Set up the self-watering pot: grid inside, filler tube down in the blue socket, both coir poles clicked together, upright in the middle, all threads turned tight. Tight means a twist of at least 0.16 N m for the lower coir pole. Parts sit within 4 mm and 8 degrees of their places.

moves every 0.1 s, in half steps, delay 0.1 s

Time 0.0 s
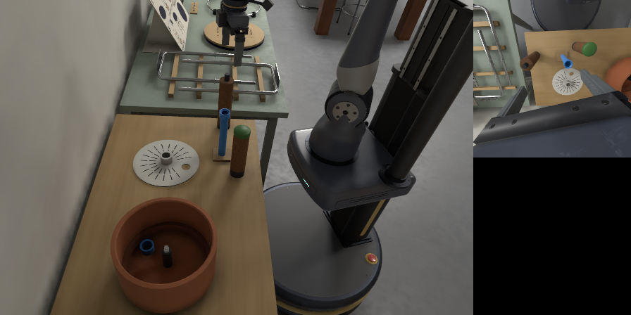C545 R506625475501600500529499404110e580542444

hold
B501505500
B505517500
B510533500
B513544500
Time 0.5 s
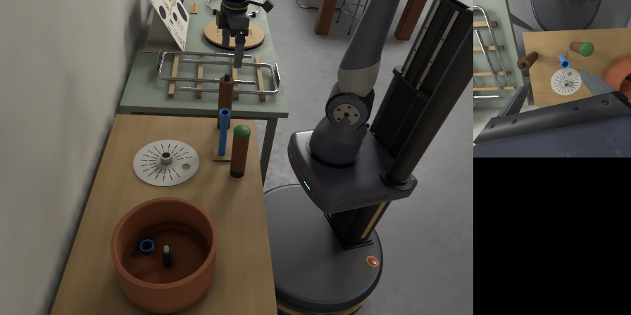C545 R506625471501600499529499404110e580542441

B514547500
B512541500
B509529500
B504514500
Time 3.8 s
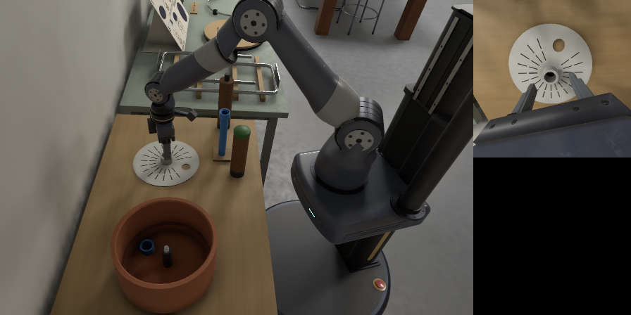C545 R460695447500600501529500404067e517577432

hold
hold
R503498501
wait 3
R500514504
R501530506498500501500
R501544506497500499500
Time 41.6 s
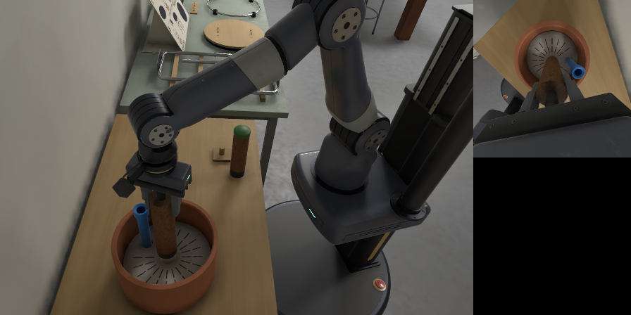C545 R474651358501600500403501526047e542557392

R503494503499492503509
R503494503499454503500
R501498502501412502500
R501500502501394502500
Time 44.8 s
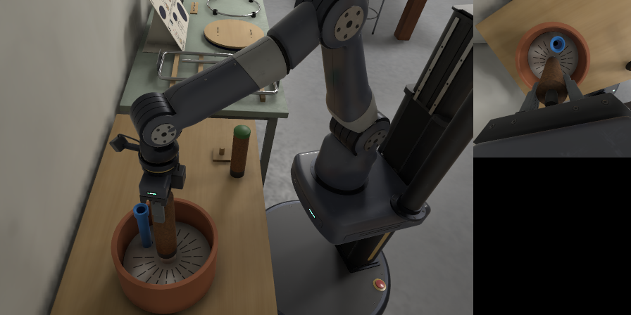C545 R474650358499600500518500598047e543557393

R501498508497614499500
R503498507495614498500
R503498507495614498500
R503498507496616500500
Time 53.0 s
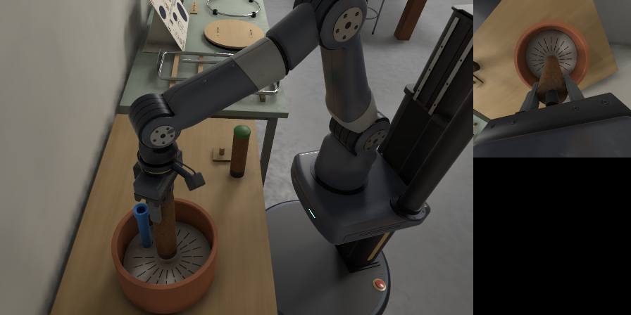C545 R473650358499600501462501408047e542557392

R504496505494614501500
R504496505494616501500
R504496505494614501500
R504496505494616502500
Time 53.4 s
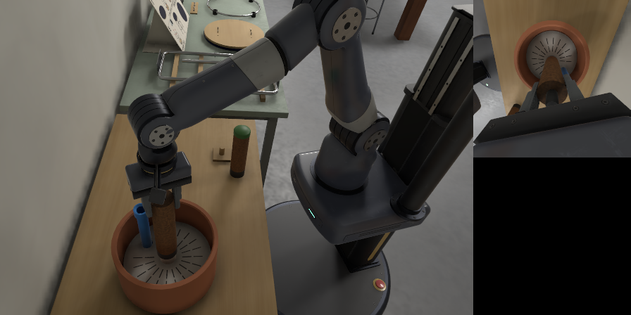C545 R474650358500600501406501466047e542557392

R504496505496608502500
R502496506496566502500
hold
hold
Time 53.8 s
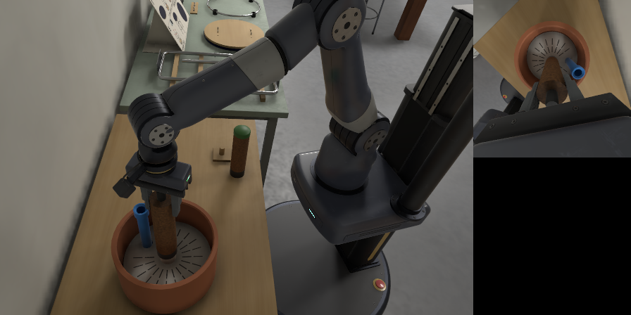C545 R474651358501600500403500526047e542557392

hold
R501498502500500500500
hold
hold
hold
R501498502500500500500
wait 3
R502498504498502501510
R502496506499494503509
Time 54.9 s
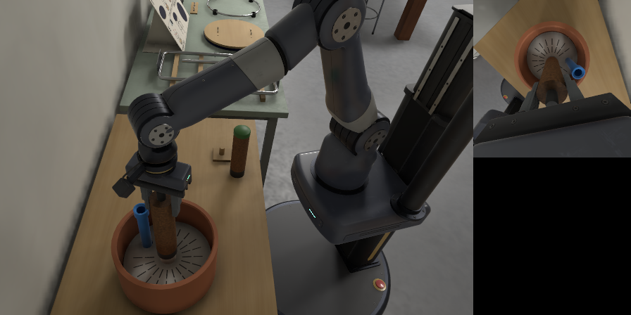C545 R474651358501600500403501526047e542557392

R502496506499456503500
R503496501499412503500
R503498501501394502500
R501500502503390501500
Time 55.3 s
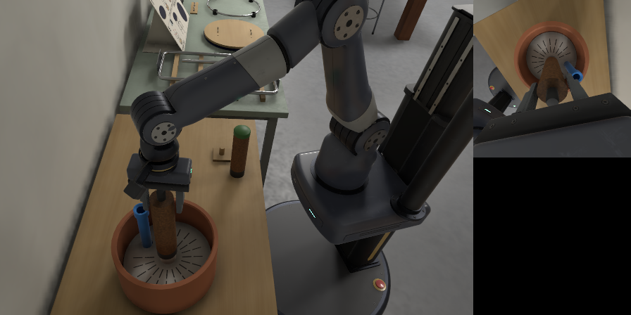C545 R474650358499600499400499493056e543556393

R501500502503390501500
R501498502500390500500
R503498501500388500500
R501500502501388502500
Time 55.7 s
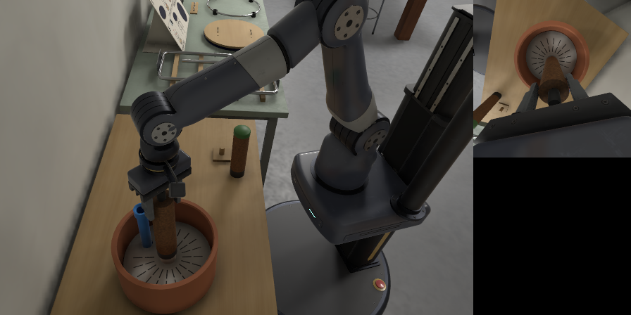C545 R474650358500600499438499422056e543557393

R501500502503390501500
R501498502503390501500
R501498502501388502500
R501498502501390502500
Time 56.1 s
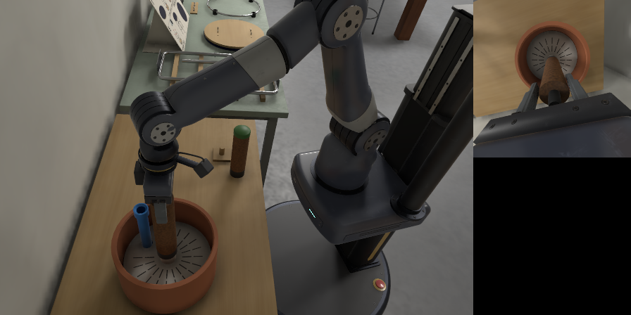C545 R474650358500600500517500401056e542557393

R501498502501390502500
R503498501501388502500
R503498501501388502500
R501498502503390501500
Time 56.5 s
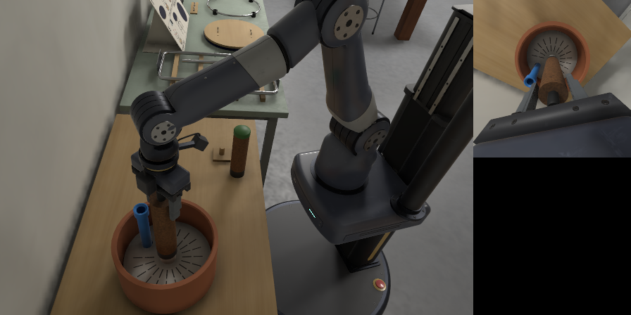C545 R474650358500600499584500446056e543556393

R501500502503388501500
R501500502501390502500
R501498502501390502500
R501498502501390502500
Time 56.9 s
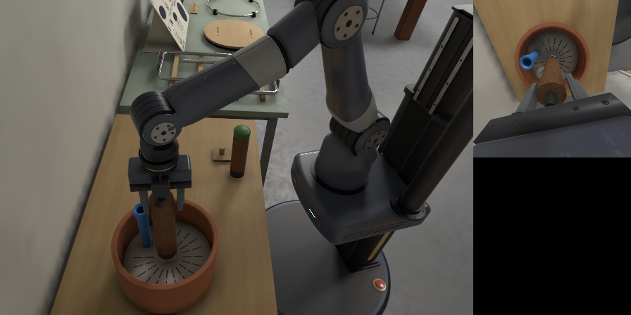C545 R474650358500600499596500527056e543557393

R501498502501388502500
R501498502501390502500
R503498501501390502500
R503500501501396502460
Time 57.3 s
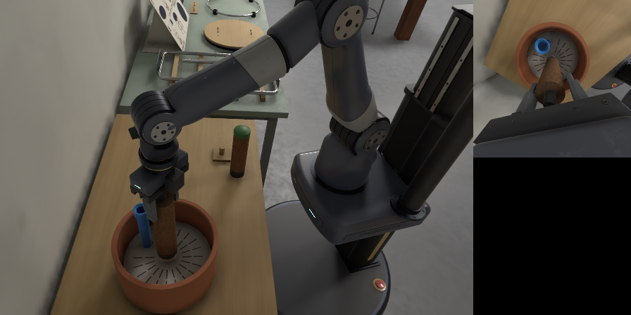C545 R474650358500600499545501589056e543557393

R501500502501436502460
R501498502501476502460
R501498506502496499460
R501498506500508500490
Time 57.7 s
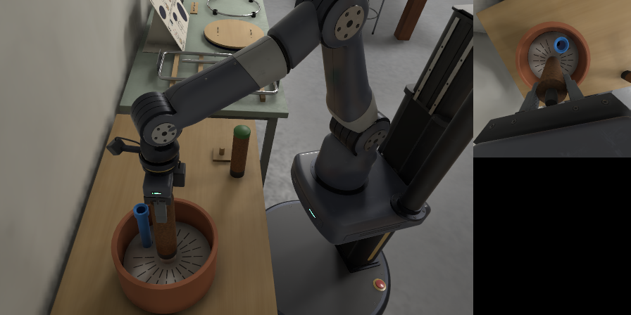C545 R474650358499600499496501600047e543557393

R501498506500548500490
R501498506497590499490
R501498506497610499500
R501498506497614499500
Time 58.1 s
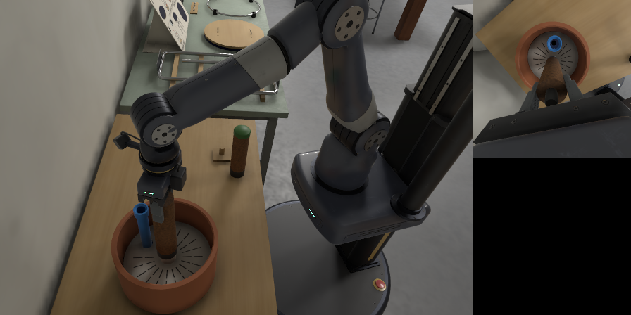C545 R474650358499600500529500596047e543557393

R501498508496612500500
R501498508495614498500
R501498508495614498500
R501498508496616500500
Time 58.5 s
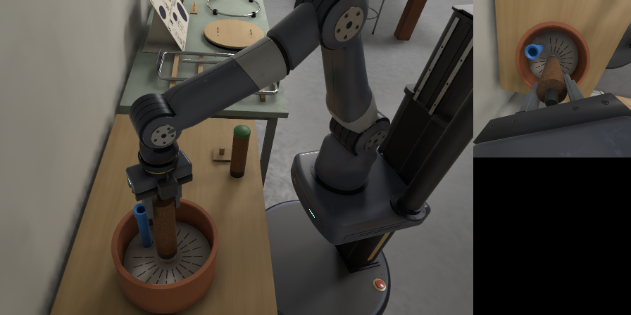C545 R474650357500600501590500544047e542557392

R501498508496614502500
R504498509496614502500
R504498509496616502500
R504498509497614499500
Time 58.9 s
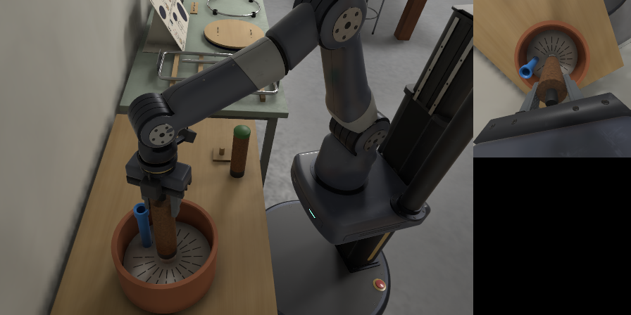C545 R474650357500600500592500462047e542557393

R505498507497614499500
R505498507497614499500
R507498506497614499500
R507498506497614499500
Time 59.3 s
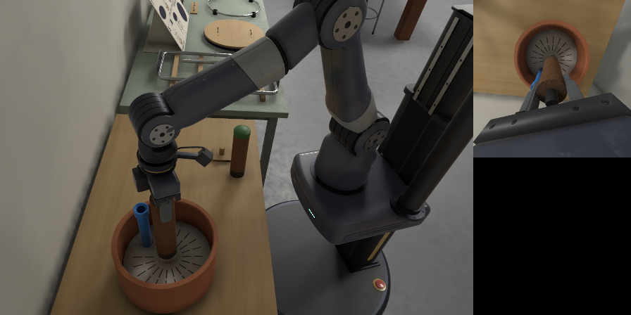C545 R473650358499600500534500406047e542557393

R507498506496614500500
R507498506496614500500
R506498504496616500500
R506498504494612501500
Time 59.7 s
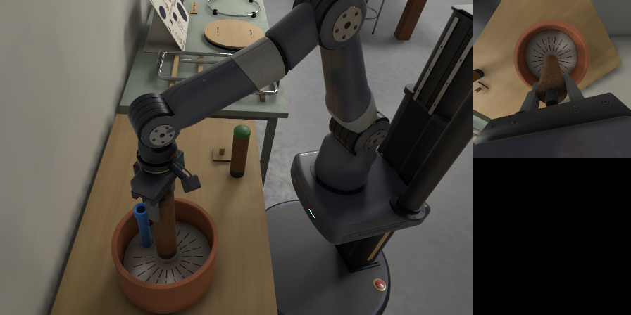C545 R473650358499600501452501412047e542557392

R506496504494612501500
R505496502494614501500
R505496502494616501500
R505496502494608502500
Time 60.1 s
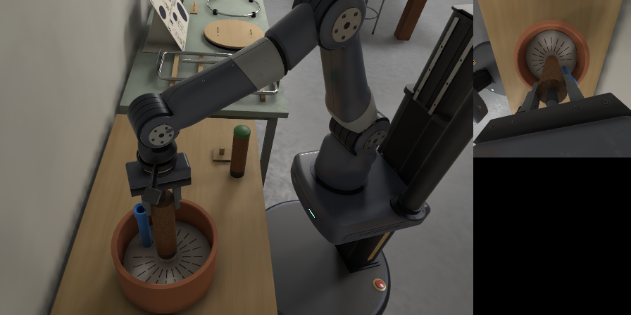C545 R473650358500600501403501476047e542557392

R503496503496568502500
hold
hold
hold
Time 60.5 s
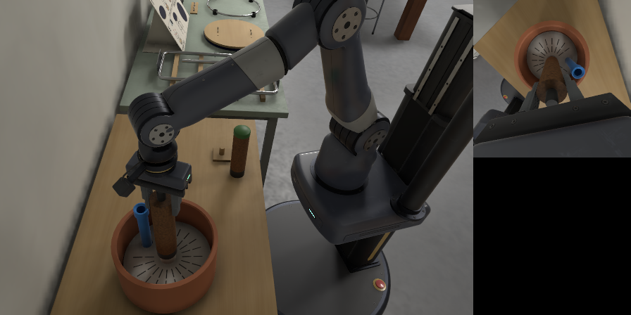C545 R474650358501600500403500526047e542557393

R501498502500500500500
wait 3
R503498503498502501510
R503496503497494503509
R503496501499454503500
R501498502501414502500
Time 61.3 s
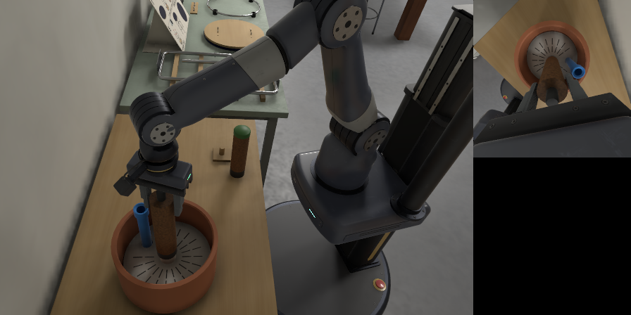C545 R474650358500600499403500524056e543557393

R501500502501392502500
R501498502501388502500
R501498502503390501500
R501500502503390501500
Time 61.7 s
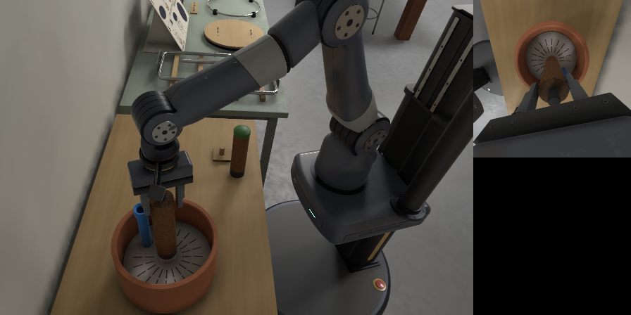C545 R474650358499600499412499453056e543556393

R503500501503388501500
R503498501500390500500
R501498502500388500500
R501498502501390502500
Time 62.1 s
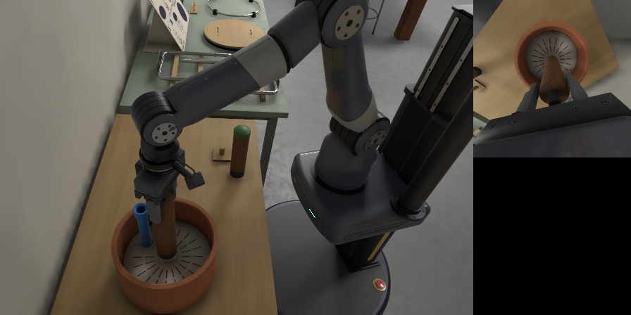C545 R474650358500600499476499403056e543556393

R501498502503390501500
R501498502503390501500
R501500502501390502500
R501498502501388502500
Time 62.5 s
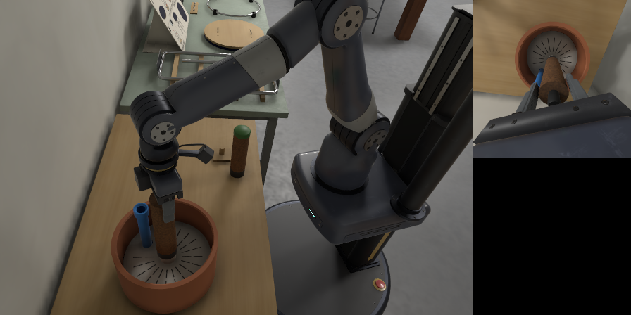C545 R474650358500600500555500416056e543557393

R501498502501390502500
R502500499501390502500
R503500501501390502500
R501498502503390501500
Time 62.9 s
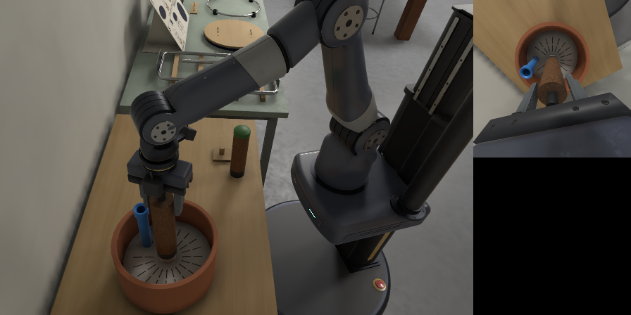C545 R474650358500600499599500485056e543557393

R501498502503390501500
R501498502501388502500
R501498502501390502500
R501498502501388502500
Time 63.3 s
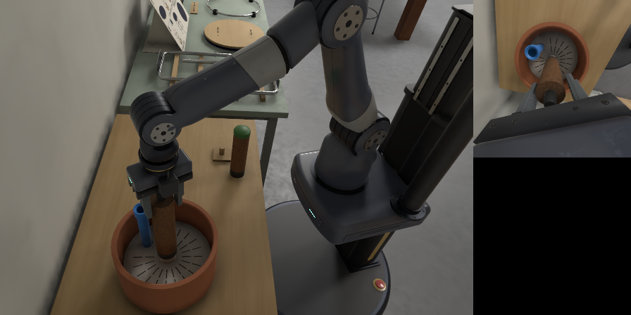C545 R474650358500600499578500563056e543557393

R503500501501388502500
R501498502501398502460
R501498502501434502460
R501498502500476500460
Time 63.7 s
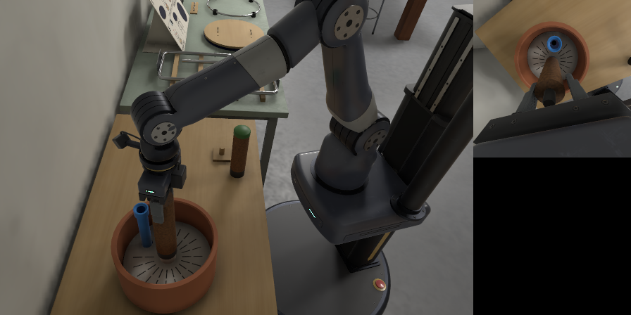C545 R474650358500600499507501600053e543557393

R502500506500496500490
R502500506500508500490
R502500506499546498490
R502500506499586498500
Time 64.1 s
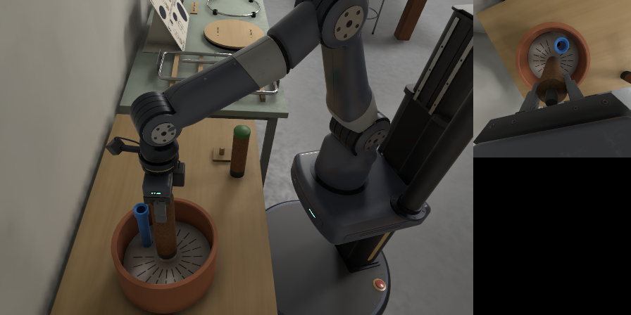C545 R474650358499600499498501600047e543557393

R502500506497604499500
R502498506497608497500
R502498506497608497500
R503498507496610500500
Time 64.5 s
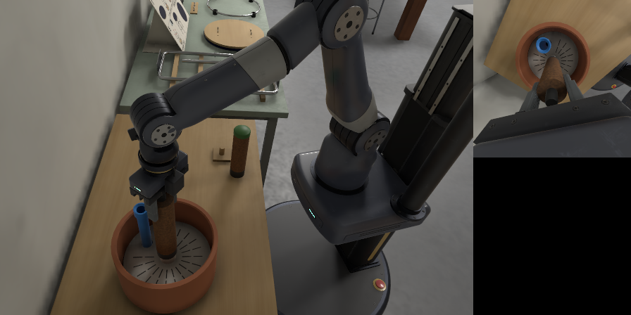C545 R474650358499600500562500579047e543557393

R503498507496608500500
R503498507496608500500
R503498507497610499500
R503498507497608499500
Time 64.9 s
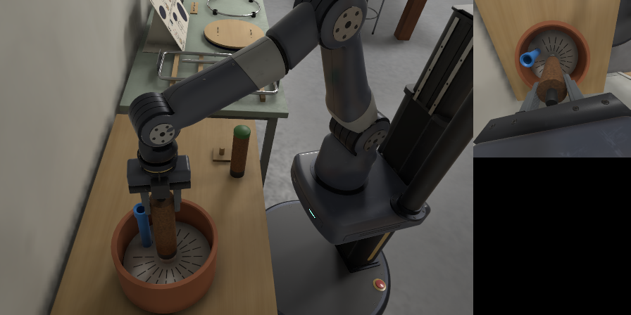C545 R474650358500600499600500510047e542557393

R503498507497608499500
R505498507499610498500
R505498507499608498500
R505498507499608498500
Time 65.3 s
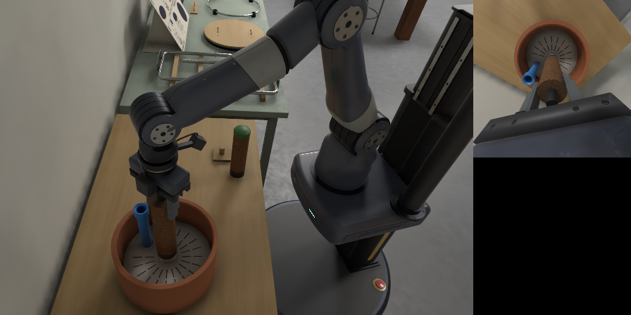C545 R473650358499600499576500435047e543557393

R505498507497608497500
R505498507497608497500
R505498507497608497500
R507498506495608498500
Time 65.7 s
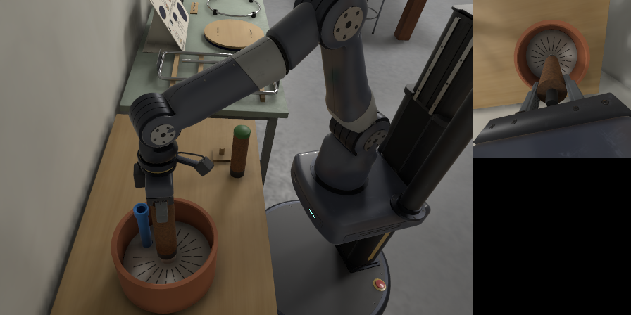C545 R473650358499600501507501400047e542557393

R507498506495608498500
R506498504495608498500
R506498504496608500500
R504498505496608500500
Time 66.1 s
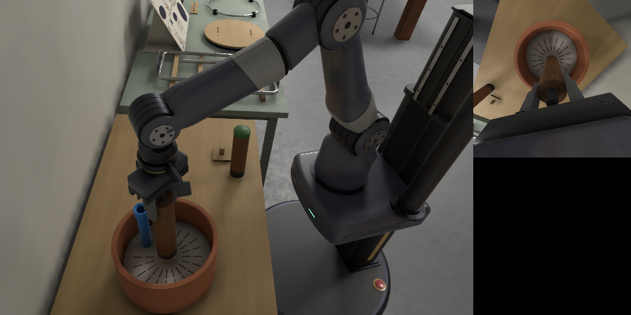C545 R473650358500600501434501425047e542557392

R504498505494600501500
R504498505496588502500
R504496505496574502500
R504496505496558502500
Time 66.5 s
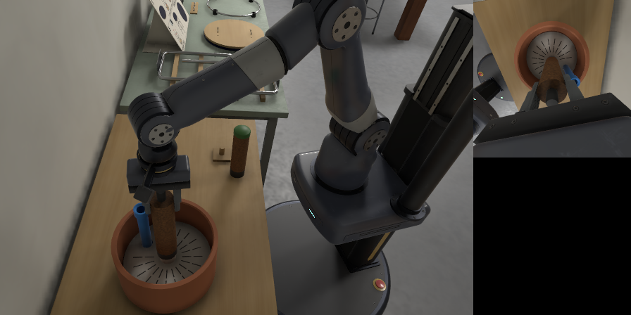C545 R474650358500600500401500489047e542557393

R504496505498548501500
R504496505498538501500
R504496505498522501500
hold
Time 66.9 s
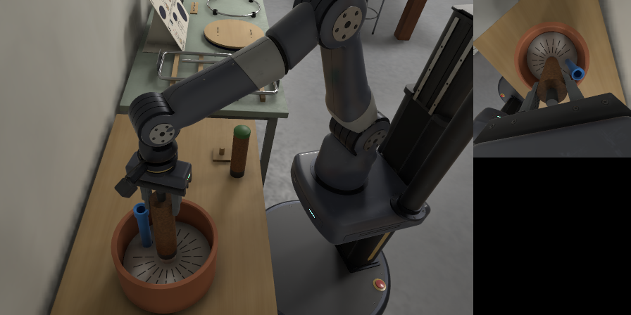C545 R474650358500600500403500523047e542557393

hold
R504496505498514501500
R504496505498528501500
R504496505498532501500
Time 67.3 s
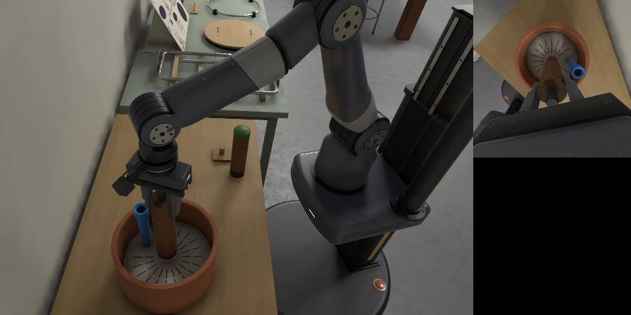C545 R474650358500600500405500530047e542557393

R504496505498534501500
R504496505498534501500
R504496505498532501500
R504496505498520501500
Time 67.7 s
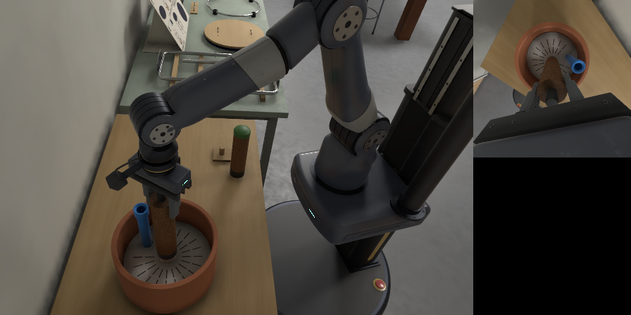C545 R474650358500600500414500551047e542557393

R504496505498510501500
hold
hold
R501498502500500500500
hold
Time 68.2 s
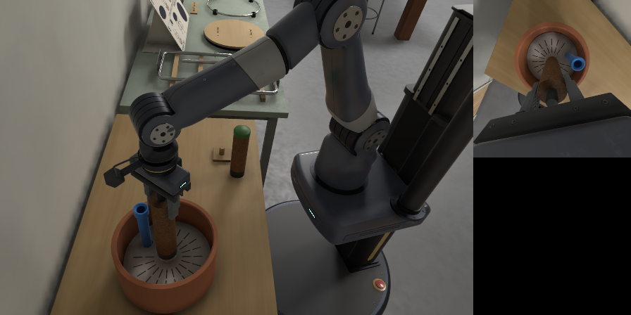C545 R474650358500600500418500557047e542557393

hold
hold
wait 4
R501498502500500500515
hold
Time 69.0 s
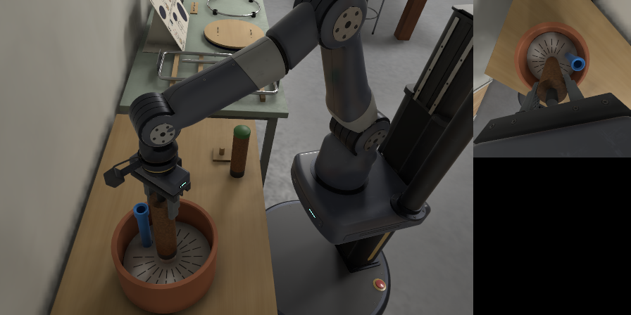C545 R474650358500600500418500557047e542557393

hold
hold
R503496501
R503486503498502501500
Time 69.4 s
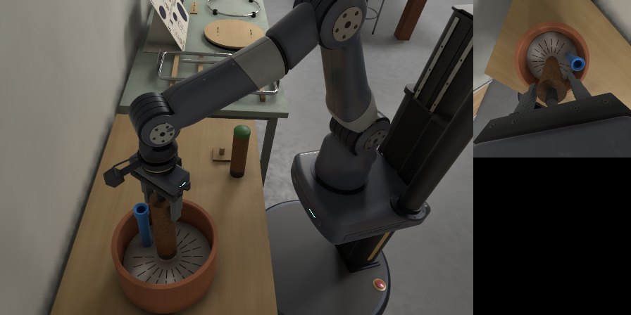C545 R474650358500600500418500557062e542557393

R503472503
R502454504500502500500
R502440506500502500518
R507436512
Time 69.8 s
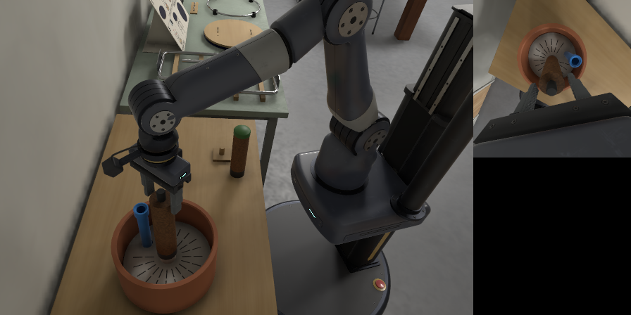C545 R474643358500600499419500558062e544555394

R514444522
R523460542
R534482564
R544500581
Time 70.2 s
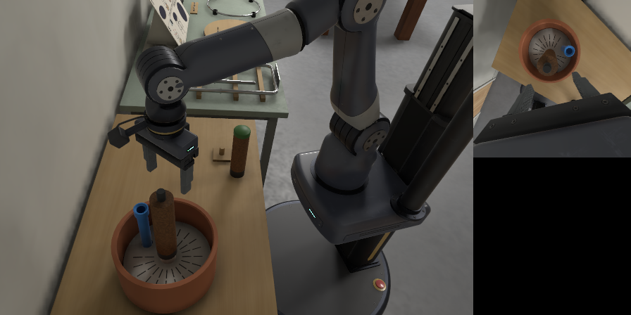C545 R478633365499600499419500558080e550551398

R551512591
R554518594
R553522592
R553524597
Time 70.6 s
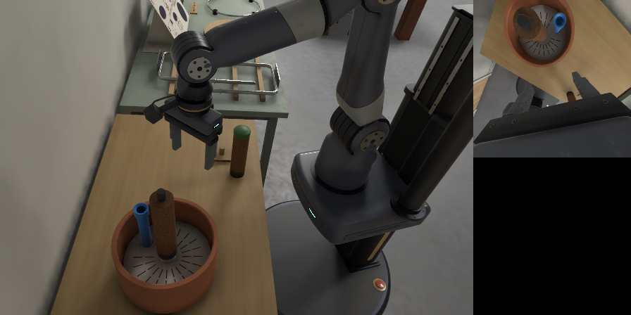C545 R489636384500600499419500558080e562546407

R553524597
R553524597502500499500
R553524597
R552524595
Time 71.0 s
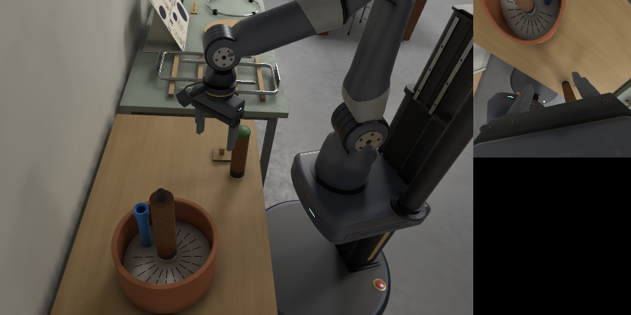C545 R500642405500600499419501558080e573543414

R552524595
R551526593
R551528593
R546528587
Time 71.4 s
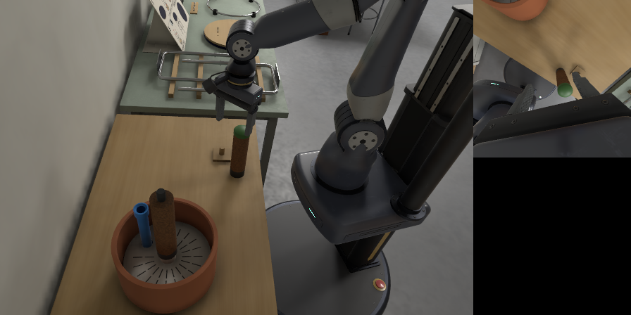C545 R512647425500600498419501558080e581542416

R538528573
R529530553
R520528537504500498500
R509522520
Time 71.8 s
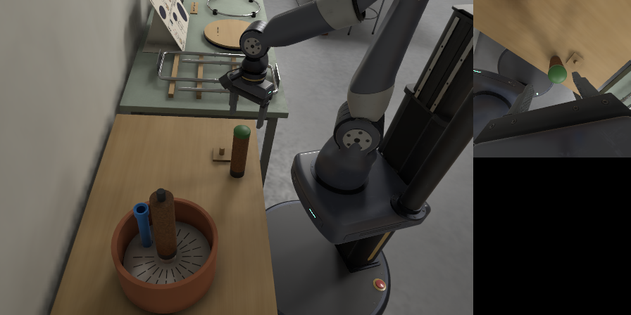C545 R520654439500600498419501558080e582542417

R503516507
hold
hold
hold
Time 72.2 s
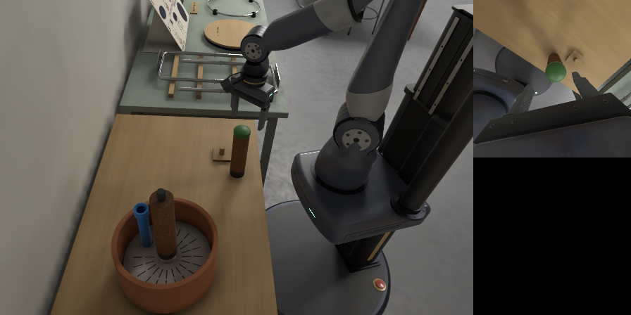C545 R521656440500600500419500558080e580543418

hold
hold
R497500499
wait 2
R498504501
R494516502
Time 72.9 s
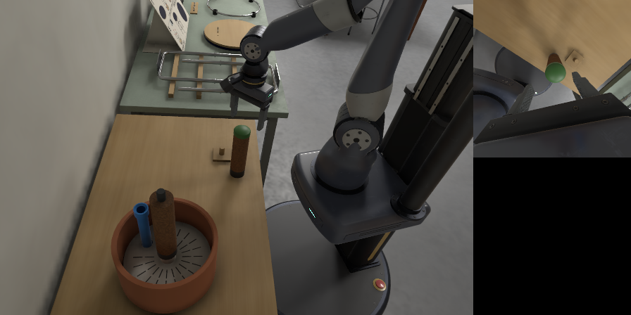C545 R520656440500600500419500558080e579543418

R488532503
R488548503
R493556503
R496558502
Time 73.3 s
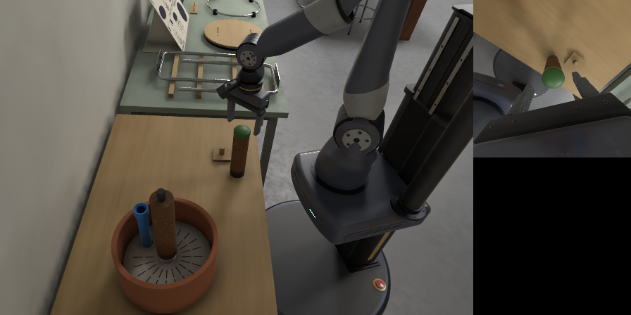C545 R518663441500600500419501558080e572544421

R498556501500500500486
R500546500
R500532500
R502516499
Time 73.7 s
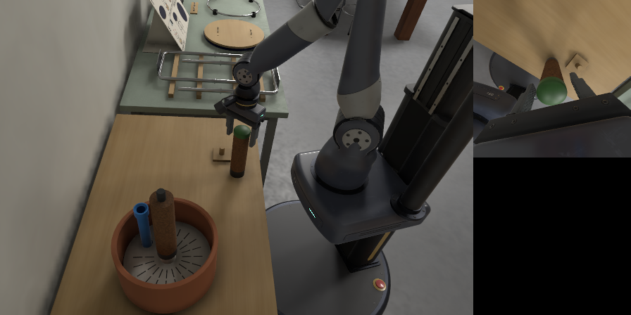C545 R518675441501600500419501558067e561546425

hold
hold
hold
R500498500500500500460
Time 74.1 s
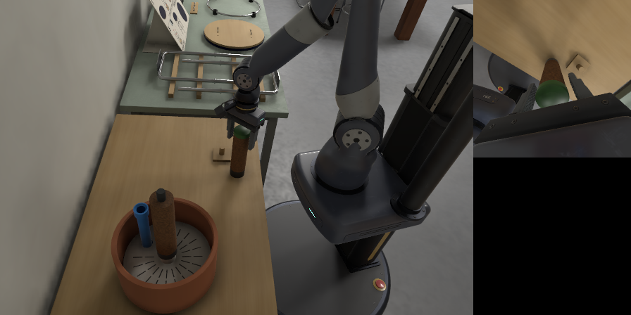C545 R518677441500600500419501558066e559547425

R500498500500500500460
R500500500500500500460
R500500500500500500460
R501500502500500500490
